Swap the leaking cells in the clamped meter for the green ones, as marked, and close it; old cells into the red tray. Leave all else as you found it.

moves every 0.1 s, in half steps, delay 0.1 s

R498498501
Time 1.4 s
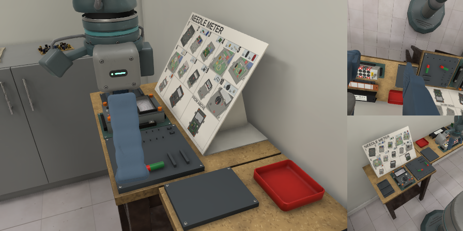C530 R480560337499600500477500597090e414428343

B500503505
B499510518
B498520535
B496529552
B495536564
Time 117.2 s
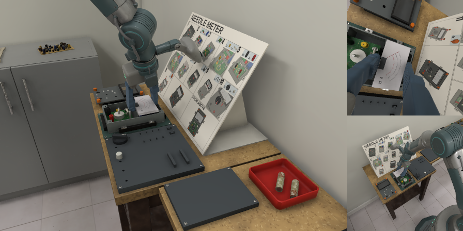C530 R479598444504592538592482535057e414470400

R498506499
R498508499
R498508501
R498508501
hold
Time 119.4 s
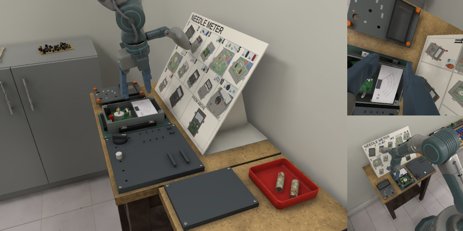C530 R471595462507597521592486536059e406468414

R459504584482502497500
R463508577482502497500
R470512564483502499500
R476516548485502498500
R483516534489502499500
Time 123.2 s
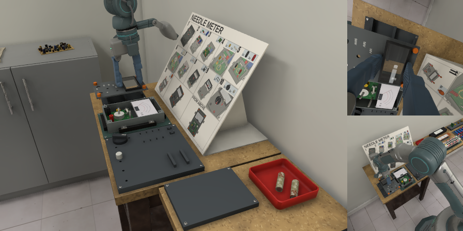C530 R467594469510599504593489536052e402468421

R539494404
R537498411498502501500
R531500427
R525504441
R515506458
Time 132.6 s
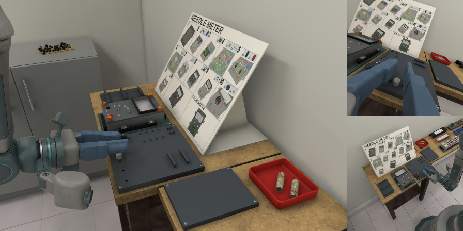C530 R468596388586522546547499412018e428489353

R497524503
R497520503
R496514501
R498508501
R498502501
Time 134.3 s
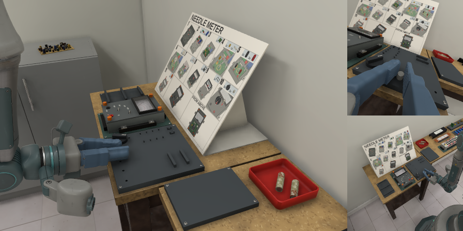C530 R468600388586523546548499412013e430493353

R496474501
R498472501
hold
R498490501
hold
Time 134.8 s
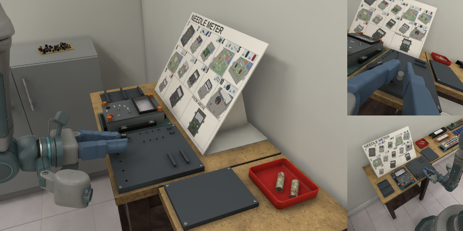C530 R468595388586523546548499412013e428488354

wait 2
R499486519499498498500
R499476540499494498500
R500472566500492500500
R499476584500492500500
R500482598500494500500
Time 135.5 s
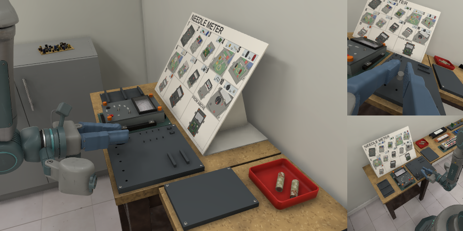C530 R468591398584522550551499414013e427483366

R502488601500494500500
R502492601500492500500
R500496596500492500500
R500500583500492500500
R498504567499492498500
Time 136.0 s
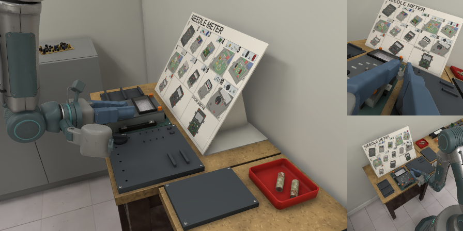C530 R469590424580523555557499418013e426482390

R499506548500494500500
R498506532500496500500
R499502517
hold
hold
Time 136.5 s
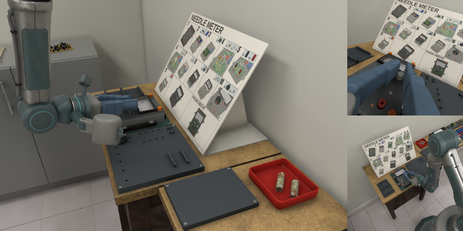C530 R469592432579523557559499419013e426483396

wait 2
R498500499
R498504499
R500506500502498499500
R500506500
R498504501
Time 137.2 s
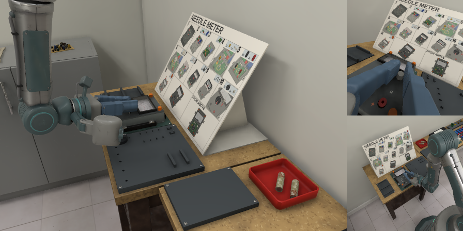C530 R469593431578522558560499420013e427485395

R498504501
R498504501
R498504499
hold
hold
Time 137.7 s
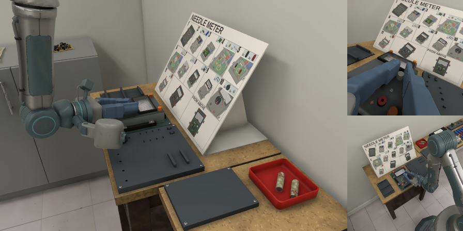C530 R469594431578522558560499420013e428486395

R498506501
R498510501
R498514501
R498518501
hold
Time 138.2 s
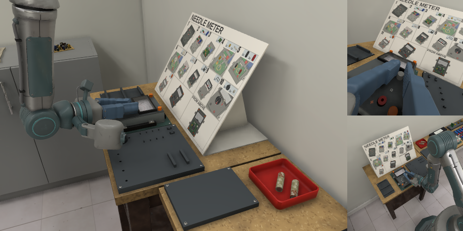C530 R469594431578521559560499420013e428487396

hold
R498516499
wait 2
R498510499
R498506499
R498502499
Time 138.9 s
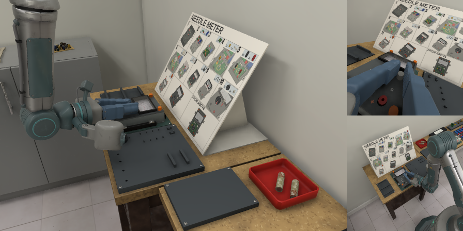C530 R469594431578521559560500420013e428487396

R498498499498502501510
R498498499498502501505
hold
hold
hold
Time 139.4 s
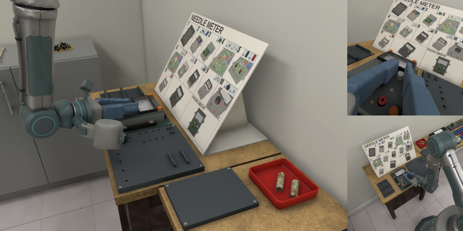C530 R469594431579522558559499419018e428486396

R498492499
R498488499
R498478499
R498474499498498501500
R499476496489492505500
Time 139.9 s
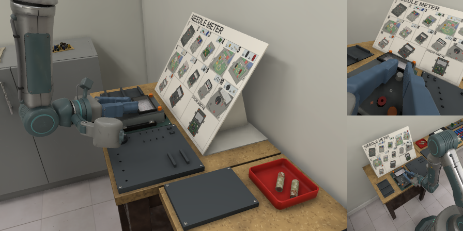C530 R469592431579522558559499420018e426483395

R498484492477486513530
R496488485471482516500
R494490479469482517500
R493492475469482517500
R493492475469482517500
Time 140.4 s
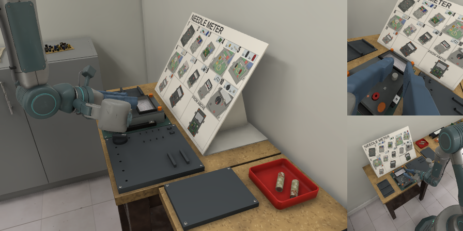C530 R469589428567542560570490429048e414466386

R494494473470482519500
R494498471470482519500
R494500471469484517500
R494500473469484517500
R492500473469482517500
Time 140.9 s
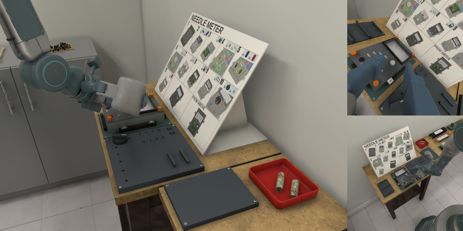C530 R467589421550566556582485444048e403456382

R494502473468482517500
R492504473469482517500
R493506475469482517500
R492508473469482517500
R494510473469482517500
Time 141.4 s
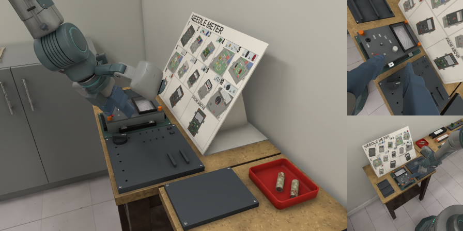C530 R466591413529587540592486464048e399453382

R493512475469482517500
R492514477469482517500
R492518479469484517500
R492520479468484517500
R495522483468482517500
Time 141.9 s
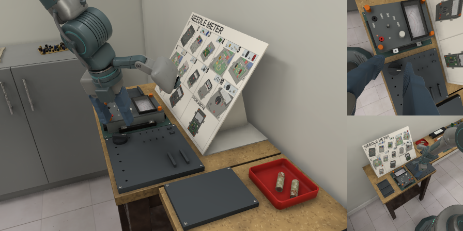C530 R465595407511598519598493482048e402456386

R496520487469482517500
R495516491475486513500
R494510493482490509500
R495504497489494505500
hold
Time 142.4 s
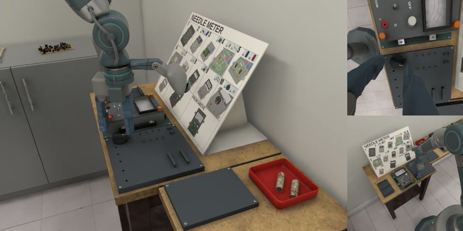C530 R465599405499600500600501494048e407461391

hold
R498498501
hold
R498504501
R498516501502502499500
R498524501
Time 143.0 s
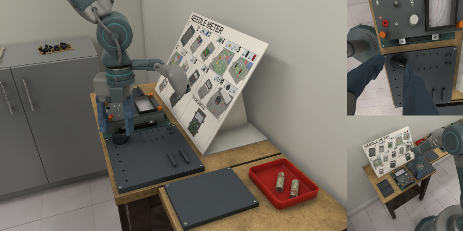C530 R465600405499600500600501494048e408462392

R498524499500502500500
R496516499
R496510501
R496506501
R496502501
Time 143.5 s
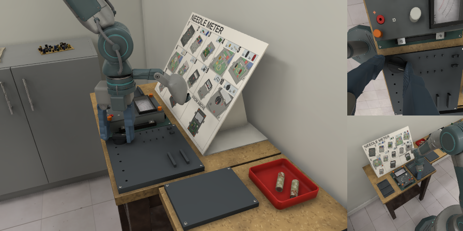C530 R465605405499600500600501493048e411464392

R494498500
R494496500499500498483
hold
R498498501
hold
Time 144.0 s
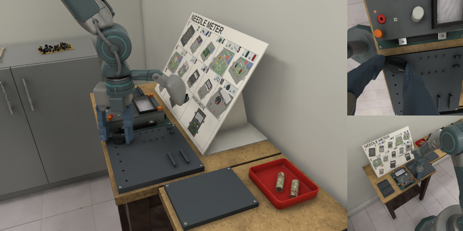C530 R464605405500600500600500493038e410464392

hold
hold
R498498501500500500492
R498494501
R498490501
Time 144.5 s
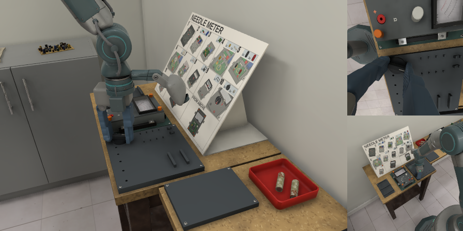C530 R465605405500600500600500493037e410464392

R498482501
R496476501
R496472501
R498472501
R498482501
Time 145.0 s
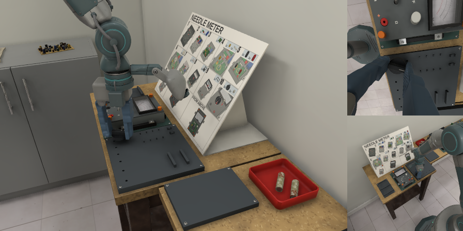C530 R464601405500600500600500493037e407461392

hold
hold
hold
R496482516500490500500
R493468535500478500500
R488462561500472500500
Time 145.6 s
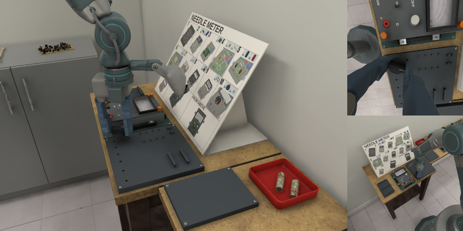C530 R464598406499600500600501497037e405459393

R483472580500472500500
R482480592500472500500
R483490594500470500500
R484500583502472499500
R487506566502474499500
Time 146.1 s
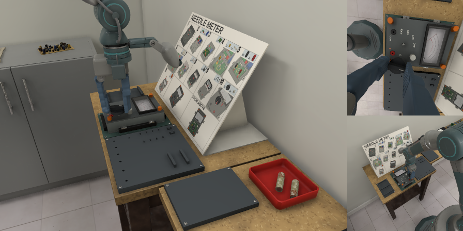C530 R461593427500600499597501522037e401459403

R490510544502478501500
R494510529502482501500
R496508514
hold
hold
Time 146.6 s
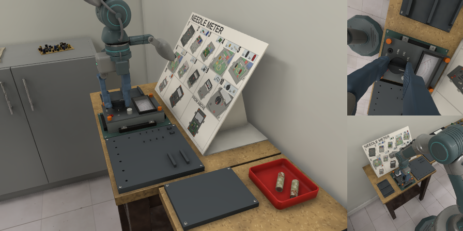C530 R459595436499600500593501537037e402461407

hold
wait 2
R498500501
R500504500498498499500
R500506500
R498506499500500500500
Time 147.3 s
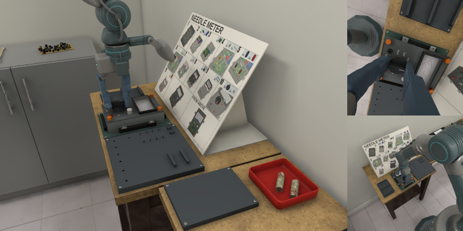C530 R459596436500600499593501537037e402462407

R498504499
R498508499
R498510499
R498512499
hold
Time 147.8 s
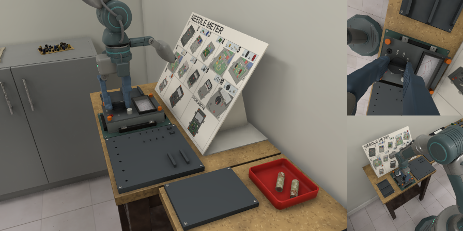C530 R459597436499600499593502537037e403462408

hold
R498502499
R498496499
R498492499
R496488499
hold
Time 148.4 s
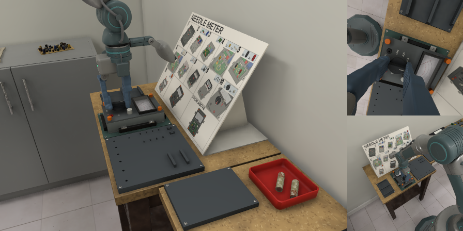C530 R459596436499600500593501537037e402461407

hold
hold
R499502498
R499504498
R499506498
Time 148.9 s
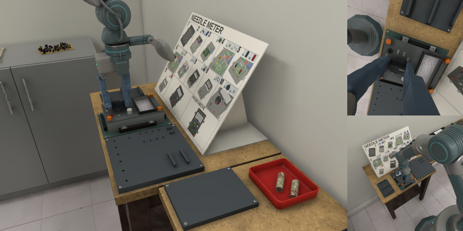C530 R459596436499600500593501537037e402461407

R498504499
R498506499
R498506501
R498506501
hold
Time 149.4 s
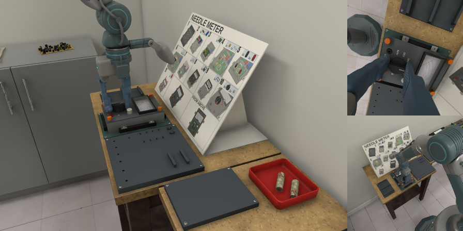C530 R459598436499600500593501537037e403462408

R498500499
hold
hold
R498500499500500500510
hold
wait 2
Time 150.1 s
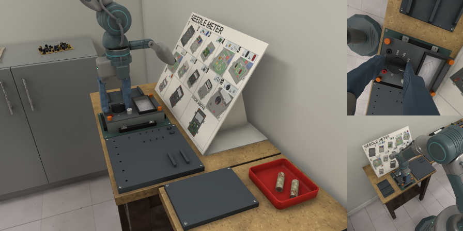C530 R459598436499600500593501537047e403462408

R500492500
R501486502
R502476501
R500468500
R493468496
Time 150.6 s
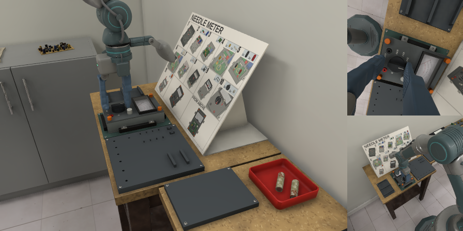C530 R460595436499600500593501537047e402461407

R479478493
R468490490
R466498489
R472504489
R486512494
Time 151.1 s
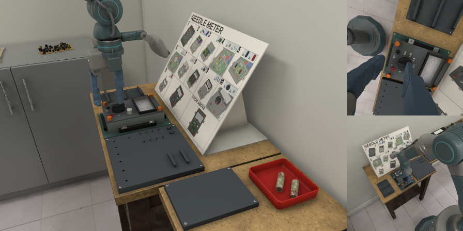C530 R454593434499600500593501537047e398457405

R496516499
R498522501
R498526501
R498534501
R498536501
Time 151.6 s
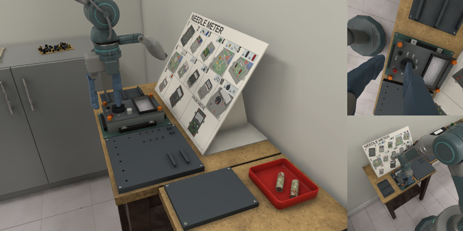C530 R453594433500600500593500537047e399458406

hold
R498528501
R498512501499502502500
R498502501
hold
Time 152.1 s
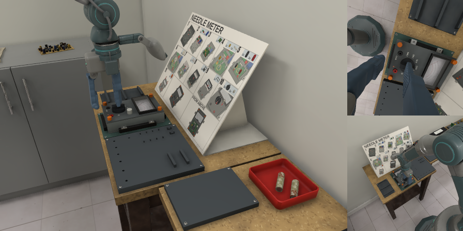C530 R453594433500600499593501536047e398458406

hold
R498492501
R497482497
R492480479
R486486458500500500463
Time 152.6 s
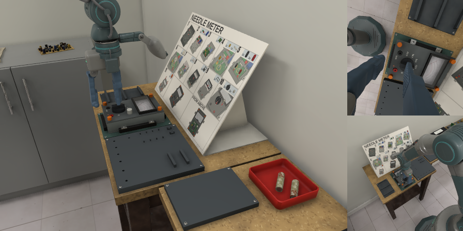C530 R453592432499600499593501536047e397456404

R482498445
R484506444
R487514454
R488520466
R493522483
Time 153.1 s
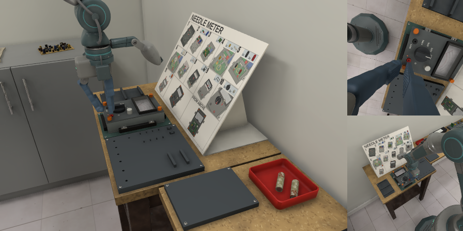C530 R450594420499600500593501536010e396454399

R496520495
R498518501
R498522501
R498528499
R498534499
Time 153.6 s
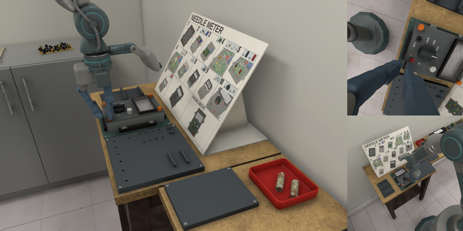C530 R450597420500600500593500536010e398456399

hold
R498530499
R498508499
R497484503
R491476519
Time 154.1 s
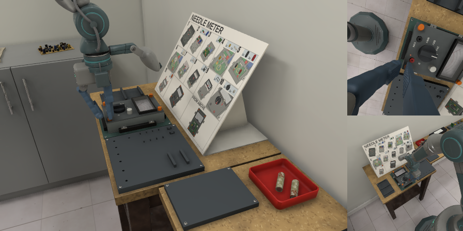C530 R450596420499600499593501536010e398455399

R482476538
R474486557
R471494568
R474498570
R476502563
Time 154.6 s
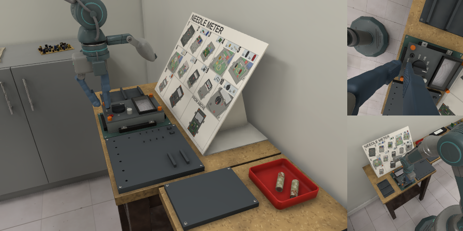C530 R445593434499600499593501536010e393454405

R481506549
R484510538
R491512521
R496516507
R498518499
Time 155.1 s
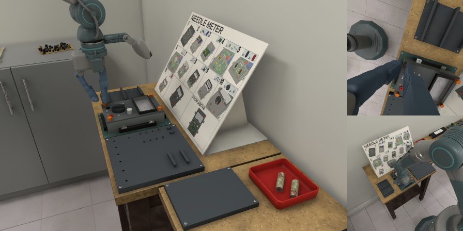C530 R442596442499600499593501536010e393456411

R498522499
R498530499
R498534499
R497536497
hold
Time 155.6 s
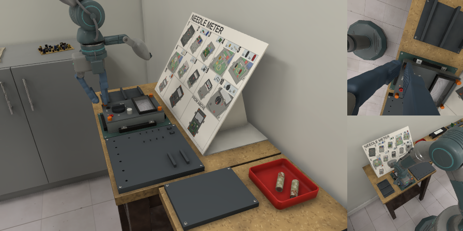C530 R442597442501600500593500536010e394457411

hold
R497508497
R502484499
R518476505502500499500
R541472511503500495500
R562482520502500493500
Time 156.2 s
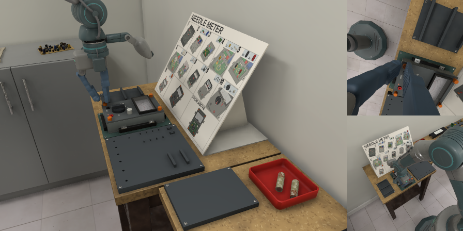C530 R444594443500600500593500536010e394456410

R578490528502500493500
R585496530502500493500
R585498528502500493500
R578502528502500493500
R570504526502500493500
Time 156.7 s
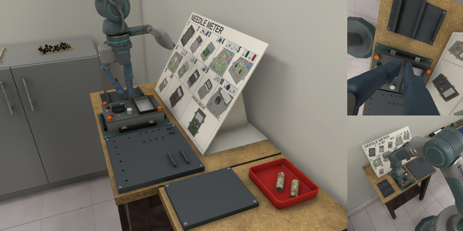C530 R464593450505600502593495536010e402464413

R555510520502500493500
R541512513502500493500
R523514506
R507516502
R500518500
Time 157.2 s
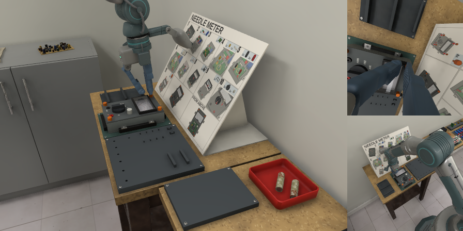C530 R476596454509600503593491536010e407470416

R498522501
R498530501
R500536500
R500536500
R500532500
